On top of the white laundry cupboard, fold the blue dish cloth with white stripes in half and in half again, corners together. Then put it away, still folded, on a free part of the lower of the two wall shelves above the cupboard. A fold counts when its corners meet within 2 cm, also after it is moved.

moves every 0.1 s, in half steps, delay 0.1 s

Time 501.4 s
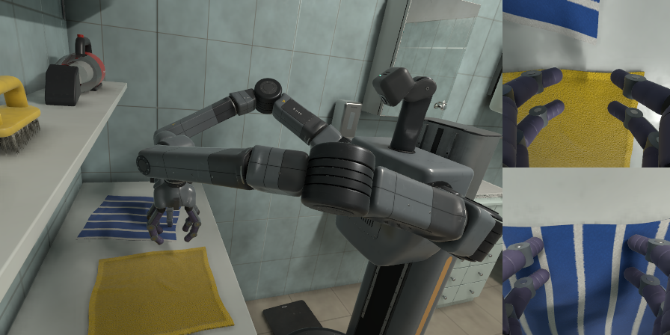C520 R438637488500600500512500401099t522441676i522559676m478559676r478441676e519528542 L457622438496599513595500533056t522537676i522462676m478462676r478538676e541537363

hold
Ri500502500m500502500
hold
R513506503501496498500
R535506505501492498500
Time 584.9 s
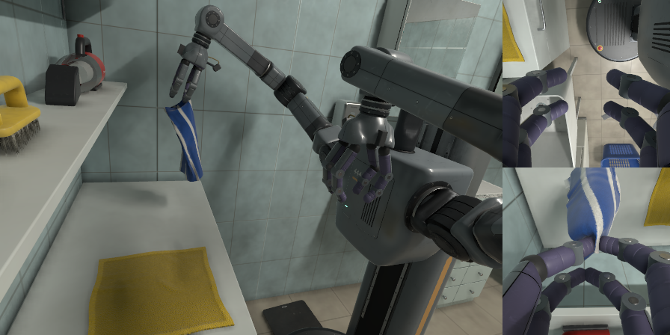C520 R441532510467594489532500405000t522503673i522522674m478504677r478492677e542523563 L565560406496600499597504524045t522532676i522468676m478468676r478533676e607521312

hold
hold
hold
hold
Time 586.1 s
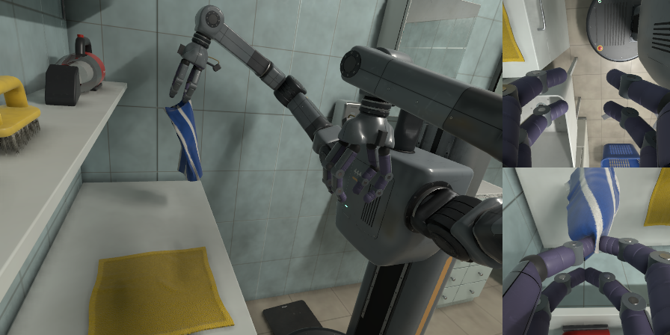C520 R441532510467594489532500405000t522503673i522522674m478504677r478492677e542523563 L565560406496600499597504524045t522532676i522468676m478468676r478533676e607521312

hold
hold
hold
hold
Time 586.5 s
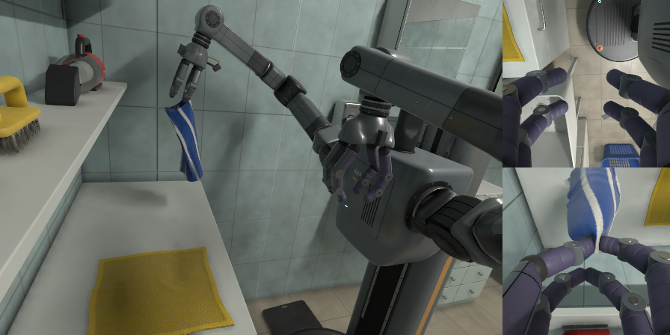C520 R441532510467594489532500405000t522503673i522522674m478504677r478492677e542523563 L565560406496600499597504524045t522532676i522468676m478468676r478533676e607521312

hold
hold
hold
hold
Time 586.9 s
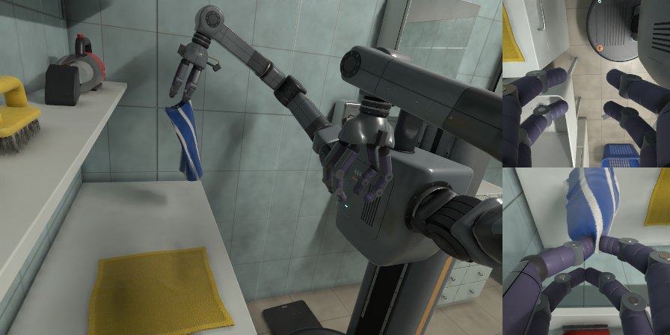C520 R441532510467594489532500405000t522503673i522522674m478504677r478492677e542523563 L565560406496600499597504524045t522532676i522468676m478468676r478533676e607521312

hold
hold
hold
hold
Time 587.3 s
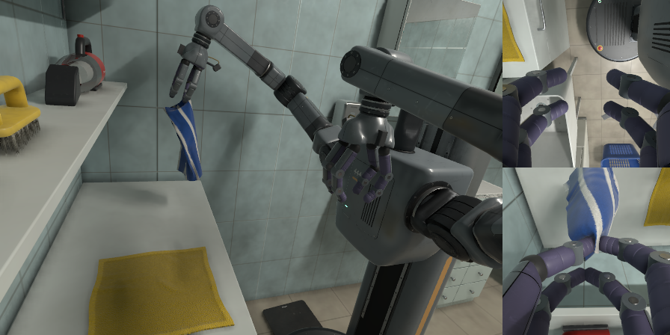C520 R441532510467594489532500405000t522503673i522522674m478504677r478492677e542523563 L565560406496600499597504524045t522532676i522468676m478468676r478533676e607521312

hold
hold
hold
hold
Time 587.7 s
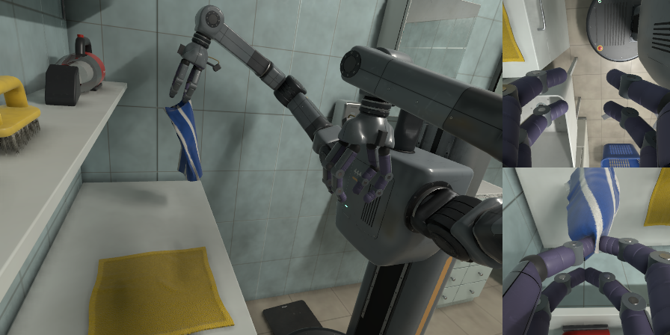C520 R441532510467594489532500405000t522503673i522522674m478504677r478492677e542523563 L565560406496600499597504524045t522532676i522468676m478468676r478533676e607521312

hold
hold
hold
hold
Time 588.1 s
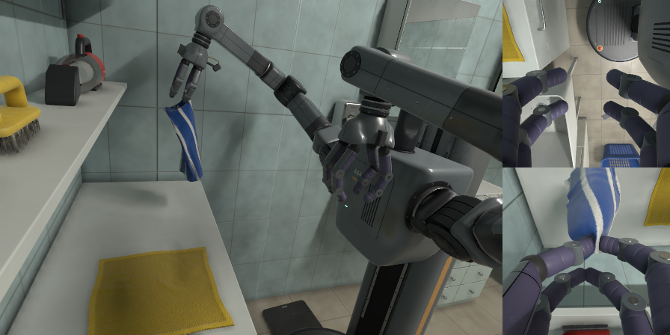C520 R441532510467594489532500405000t522503673i522522674m478504677r478492677e542523563 L565560406496600499597504524045t522532676i522468676m478468676r478533676e607521312

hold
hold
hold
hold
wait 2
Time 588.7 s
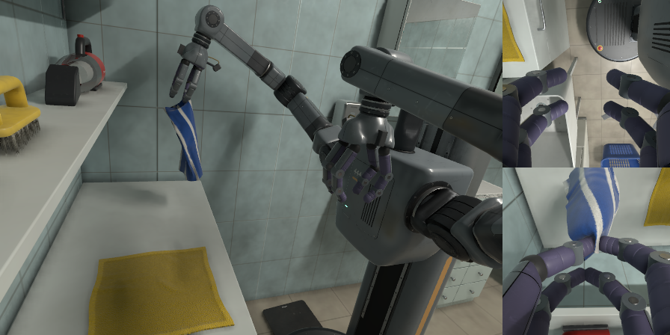C520 R441532510467594489532500405000t522503673i522522674m478504677r478492677e542523563 L565560406496600499597504524045t522532676i522468676m478468676r478533676e607521312

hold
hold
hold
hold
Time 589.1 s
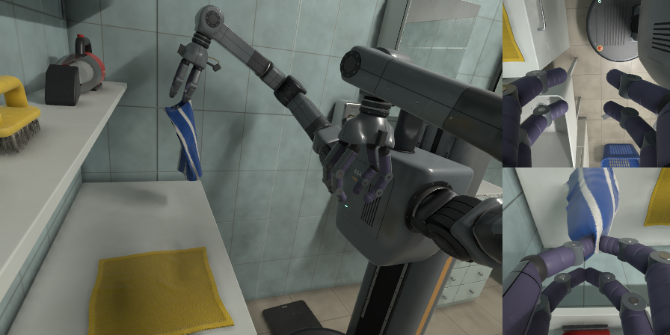C520 R441532510467594489532500405000t522503673i522522674m478504677r478492677e542523563 L565560406496600499597504524045t522532676i522468676m478468676r478533676e607521312

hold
R503500497504486501500
R504500495510470503500
R504500495513466503500
R502500494513466503500
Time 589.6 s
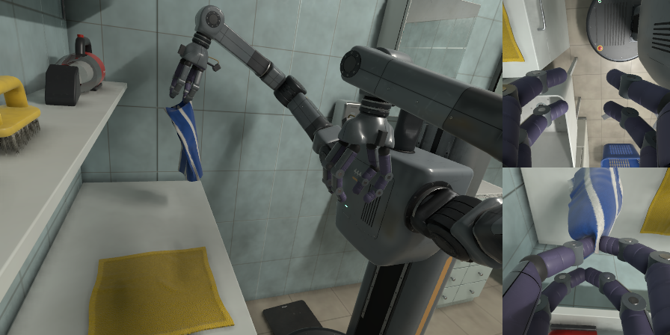C520 R442532510467594489545506411000t522503673i522522674m478504677r478492677e542523563 L565560406496600499597504524045t522532676i522468676m478468676r478533676e607521312

R504500493512466505500
R504500493512466505500
R504498495510466503500e494506501
R504498495510464503500
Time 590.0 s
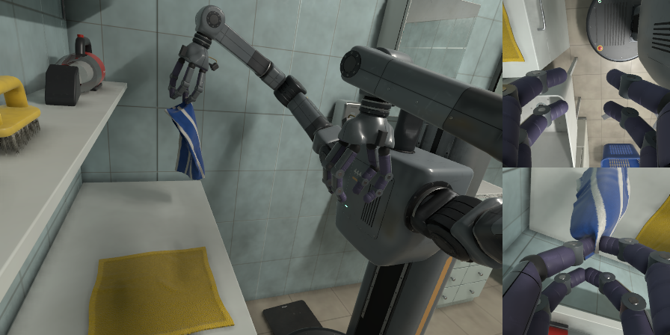C520 R442532508467594490566515427000t522503673i522522674m478504677r478492677e542523563 L565560406496600499597504524045t522532676i522468676m478468676r478533676e607521312

R502500494512464505500
R504500495512466505500
R507500495513466503500
R505500497513466503500
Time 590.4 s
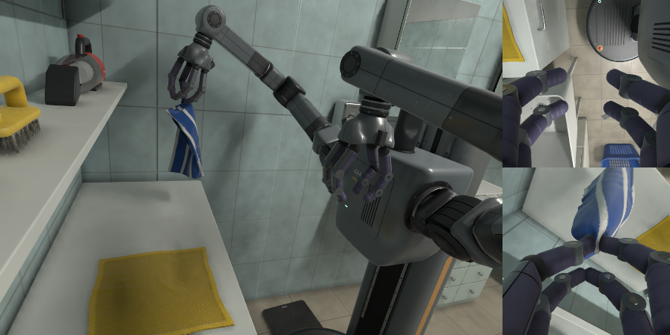C520 R443532507468594489583523449000t522503673i522522674m478504677r478492677e542524563 L565560406496600499597504524045t522532676i522468676m478468676r478533676e607521312

R505500497512466505500
R506502499510466503500
R506502499510466503500
R506500499512466505500
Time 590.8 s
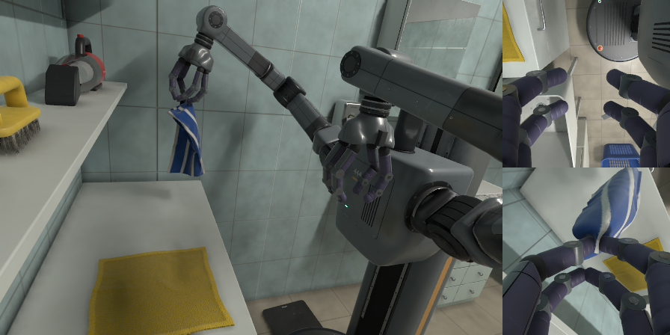C520 R444532507468594489592529475000t522503673i522522674m478504677r478492677e542524563 L565560406496600499597504524045t522532676i522468676m478468676r478533676e607521312

R505500497512466505500e497508503
R505500497513466503500
R506502499513466503500
R506502499512466505500
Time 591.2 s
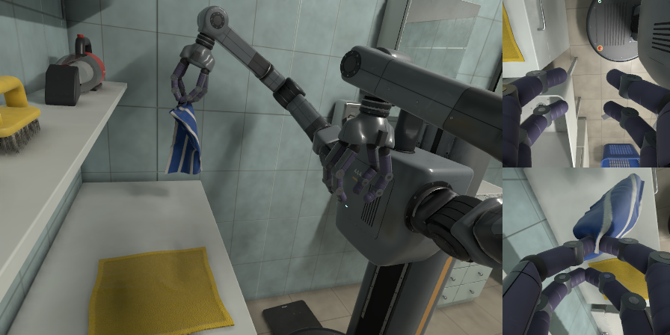C520 R445532506468594489594533503000t522503673i522522674m478504677r478492677e542525564 L565560406496600499597504524045t522532676i522468676m478468676r478533676e607521312

R507502501512466505500
R506500502512466505500
R506500502510466503500
R506502502512466502500
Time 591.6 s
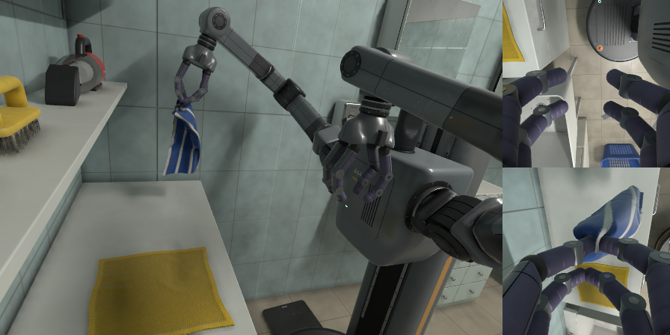C520 R447533506467594489590534527000t522503673i522522674m478504677r478492677e542526565 L565560406496600499597504524045t522532676i522468676m478468676r478533676e607521312

R506502502513466503500
R504502501512466505500e497510503
R506500502512466505500
R505502504512466505500
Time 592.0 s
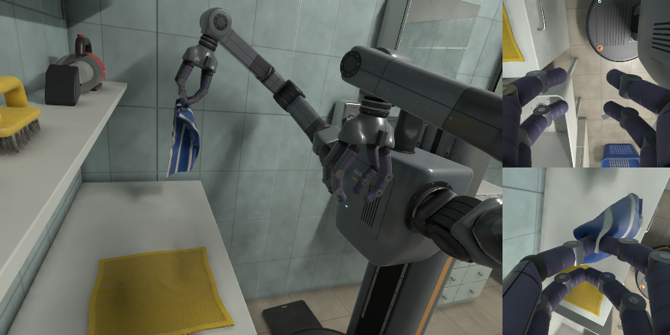C520 R448533507468594489576533556000t522503673i522522674m478504677r478492677e543528565 L565560406496600499597504524045t522532676i522468676m478468676r478533676e607522312

R505500504512466505500
R503500505512466505500
R502500504513466503500
R502502504512466502500
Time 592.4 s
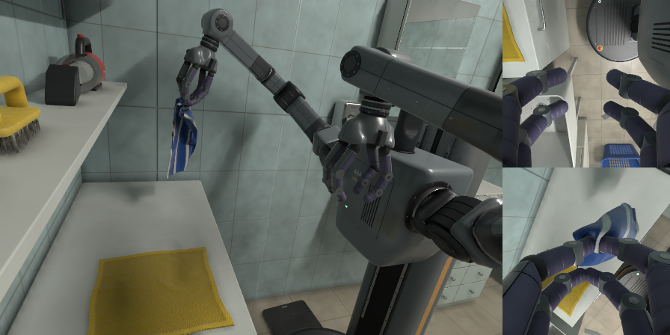C520 R449533508467594489560530574000t522503673i522522674m478504677r478492677e543529566 L565560406496600499597504524045t522532676i522468676m478468676r478533676e607522312

R502502507510466503500
R502500507512466505500
R503500505512466505500
R503500505512466505500
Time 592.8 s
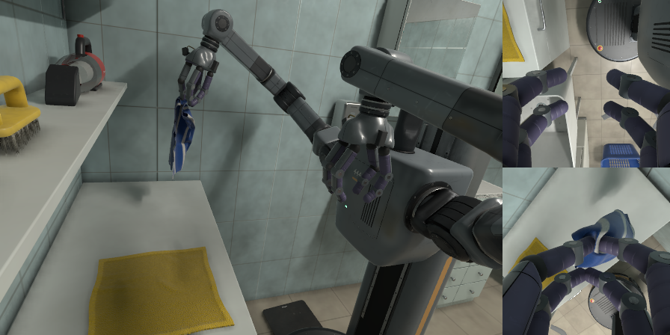C520 R449534509468594489534522591000t522503673i522522674m478504677r478492677e543530567 L565560406496600499597504524045t522532676i522468676m478468676r478533676e607522312

R502500504512466505500e497508503
R502500504510468503500
R500502503507480501500
R500500503
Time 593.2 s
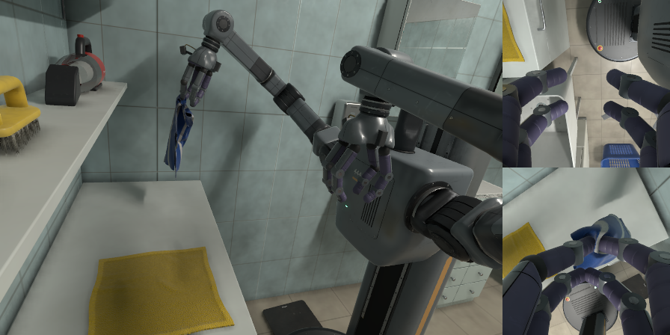C520 R449534510468594489511515598000t522503673i522522674m478504677r478492677e543531568 L565560406496600499597504524045t522532676i522468676m478468676r478533676e607521312

hold
hold
hold
hold
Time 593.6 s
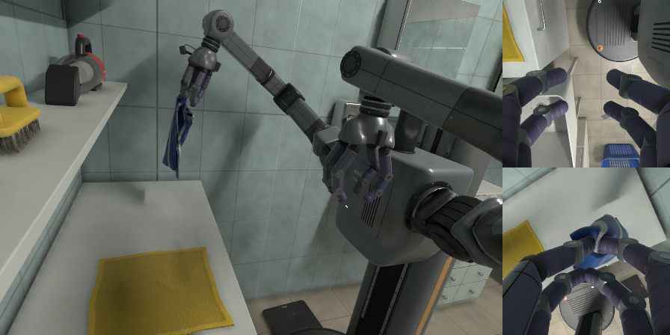C520 R449534511468594489510515598000t522503673i522522674m478504677r478492677e543531568 L565560406496600499597504524045t522532676i522468676m478468676r478533676e607522312

hold
hold
hold
hold
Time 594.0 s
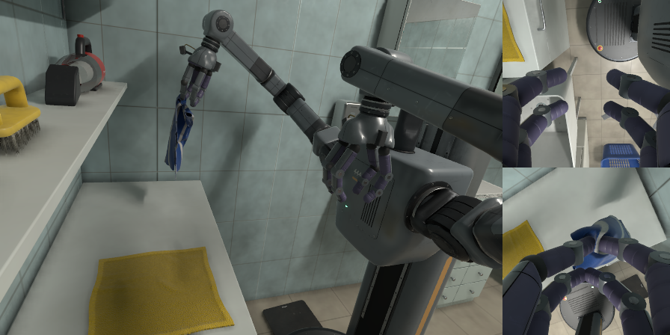C520 R449534511468594489510515598000t522503673i522522674m478504677r478492677e543531568 L565560406496600499597504524045t522532676i522468676m478468676r478533676e607522312

hold
hold
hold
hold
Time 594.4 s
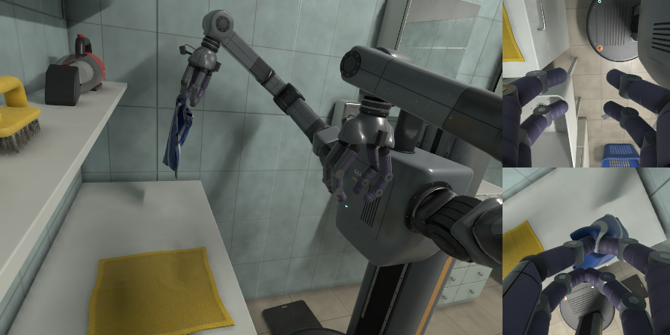C520 R449534511468594489510515598000t522503673i522522674m478504677r478492677e543531568 L565560406496600499597504524045t522532676i522468676m478468676r478533676e607522312

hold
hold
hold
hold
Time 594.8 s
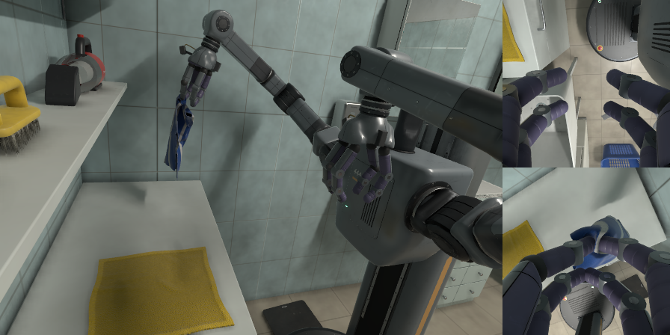C520 R449534511468594489510515598000t522503673i522522674m478504677r478492677e543531568 L565560406496600499597504524045t522532676i522468676m478468676r478533676e607521312

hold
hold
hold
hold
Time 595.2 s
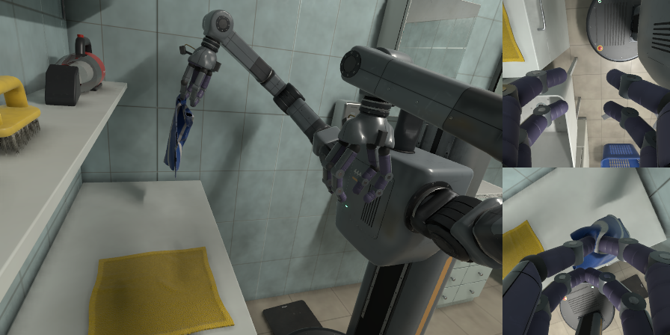C520 R449534511468594489510515598000t522503673i522522674m478504677r478492677e543531568 L565560406496600499597504524045t522532676i522468676m478468676r478533676e607522312

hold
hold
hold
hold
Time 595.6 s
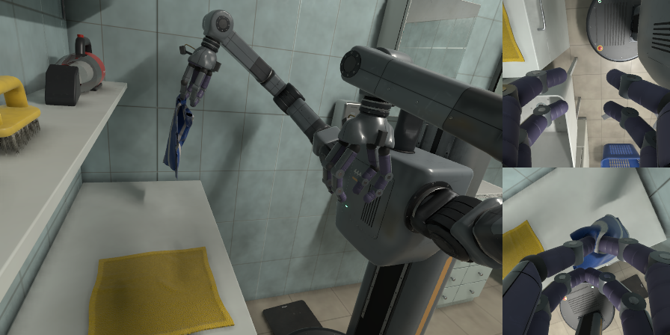C520 R449534511468594489510515598000t522503673i522522674m478504677r478492677e543531568 L565560406496600499597504524045t522532676i522468676m478468676r478533676e607522312

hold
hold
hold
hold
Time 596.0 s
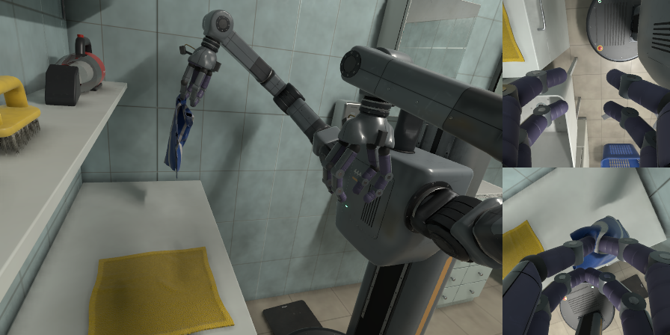C520 R449534511468594489510515598000t522503673i522522674m478504677r478492677e543531568 L565560406496600499597504524045t522532676i522468676m478468676r478533676e607522312

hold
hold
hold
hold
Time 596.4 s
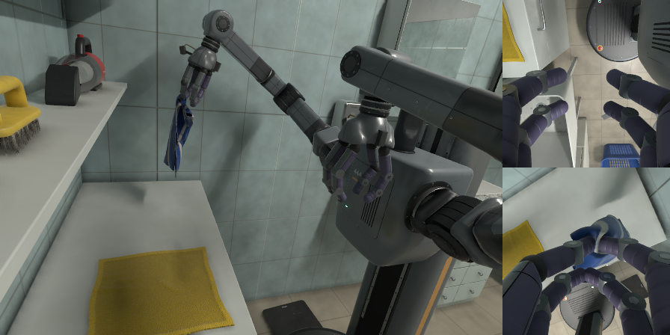C520 R449534511468594489510515598000t522503673i522522674m478504677r478492677e543531568 L565560406496600499597504524045t522532676i522468676m478468676r478533676e607522312

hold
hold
L464512522512498505500t500497500i500503500m500503500r500497500
L425526544522496508500t500496499i500508498m500507498r500493499
L411530551528496507500t500498500i500502500m500502500r500497500e466510503
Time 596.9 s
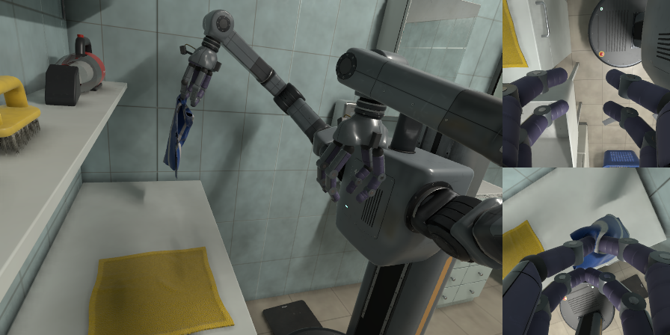C520 R450534511468594489510515598000t522503673i522522674m478504677r478492677e543531568 L560561410494600504597505525042t522531676i522469676m478469676r478531676e606522312

L410530553529496509500t500495499i500508498m500508498r500492498
L413530552528496510500t500500501i500498501m500499501r500501501
L413530552528496513500m500498501
L413530552529496511500i500496501r500504501e467520502
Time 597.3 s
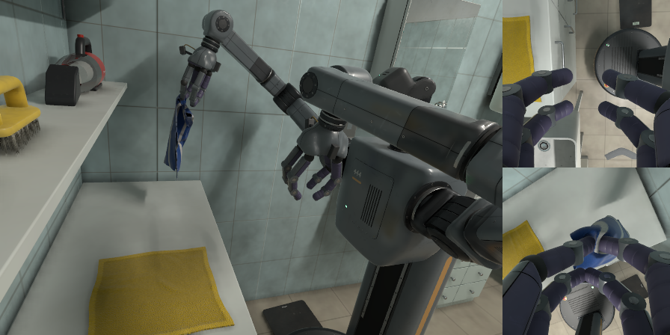C520 R449534511468594489510515598000t522503673i522522674m478504677r478492677e543531568 L540568422488596524596505529035t522528676i522473675m478473675r478527675e597524313

L411530551529496511500e466520503
L410532553529496511500e461524504
L413532552529496511500
L413532552529494511500
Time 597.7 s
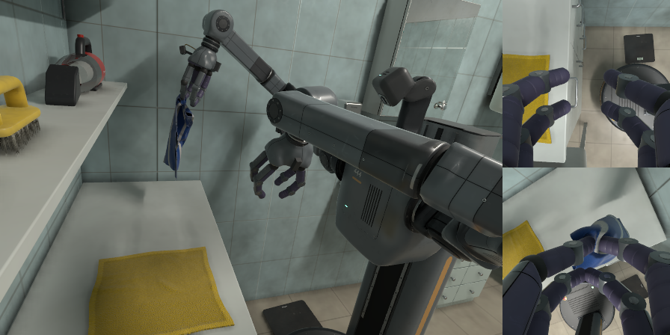C520 R449534511468594489510515598000t522503673i522522674m478504677r478492677e543531568 L520575434480588543594505533039t522529676i522471676m478471676r478529676e588529315

L411530551529494511500
L411532551529496511500
L411532554529496511500e453538516
L411532554529494511500
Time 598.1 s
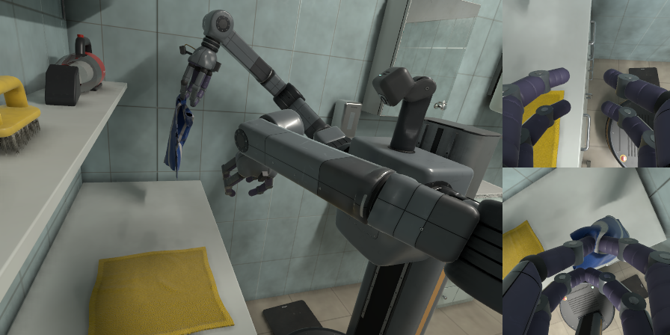C520 R449534511468594489510515598000t522503673i522522674m478504677r478492677e543531568 L503581445474578557593505537039t522529676i522471676m478471676r478529676e577537317

L413532552529494511500
L413532552528494510500
L411532551528494510500
L410532553529496511500
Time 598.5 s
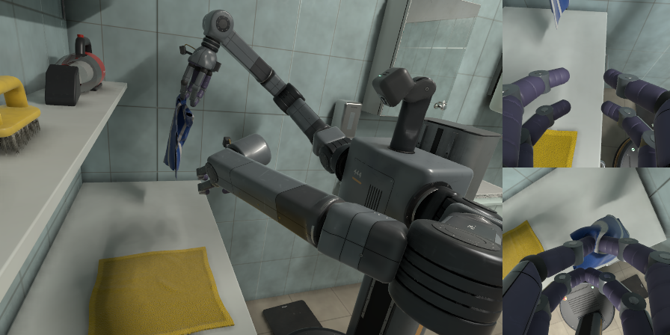C520 R449534511468594489510515598000t522503673i522522674m478504677r478492677e543531568 L481588458466561572591503541039t522529676i522471676m478471676r478529676e565547322

L411534554529496511500e451582537
L413536555527494512500e452584546
L417534556525494510500e458596554
L433536556519494508500e465588554
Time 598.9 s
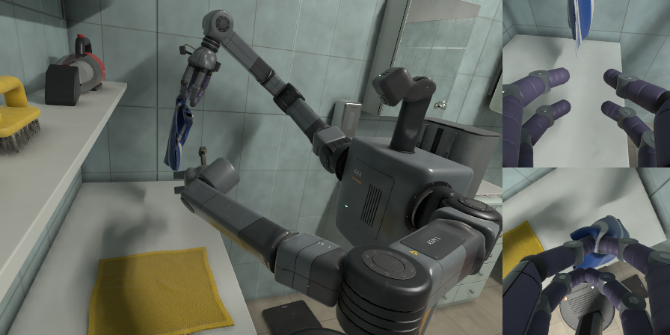C520 R449534511468594489510515598000t522503673i522522674m478504677r478492677e543531568 L461595471460543581590501544039t522529676i522471676m478471676r478529676e554564331

L449534552513496506500e471564554
L464534550507498504500
L472526547
L486518530
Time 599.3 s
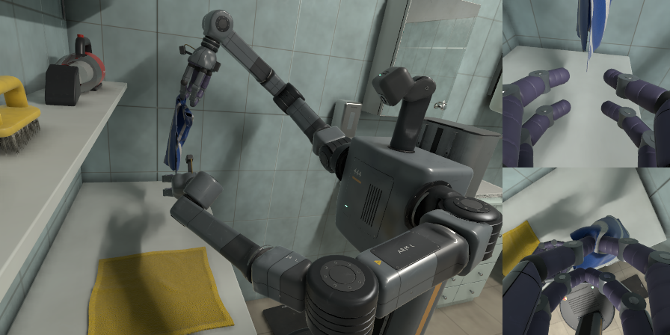C520 R449534511468594489510515598000t522503673i522522674m478504677r478492677e543531568 L451602482458535584589500545039t522529676i522471676m478471676r478530676e546579343

L495506509
hold
hold
hold
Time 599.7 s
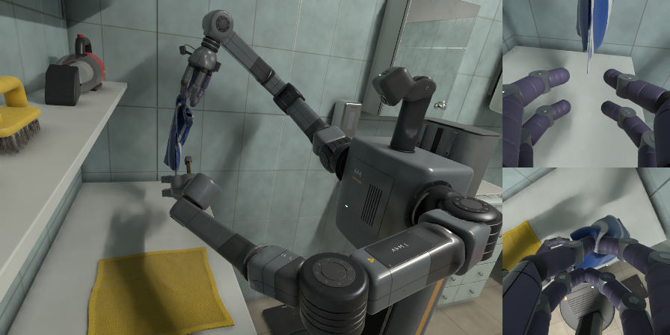C520 R449534511468594489510515598000t522503673i522522674m478504677r478492677e543531568 L450604485457534584589500545039t522529676i522471676m478471676r478530676e545581347

R500500500
L499500502
L497500503
hold
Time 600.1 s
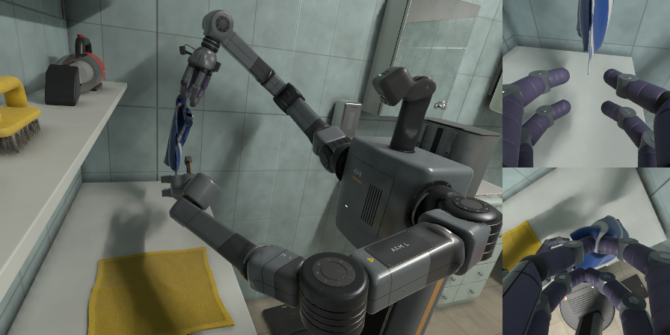C520 R449534511468594489510515598000t522503673i522522674m478504677r478492677e543531568 L449604485457534584589500545039t522529676i522471676m478471676r478530676e545581347

hold
hold
hold
hold
hold
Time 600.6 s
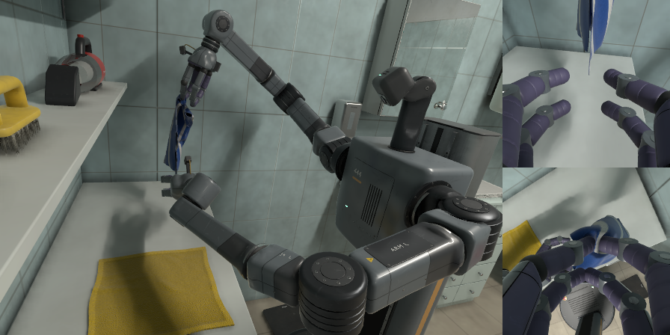C520 R449534511468594489510515598000t522503673i522522674m478504677r478492677e543531568 L449604485457534584589500545039t522529676i522471676m478471676r478530676e545581348

hold
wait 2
L496502515
L489506529
L488508537
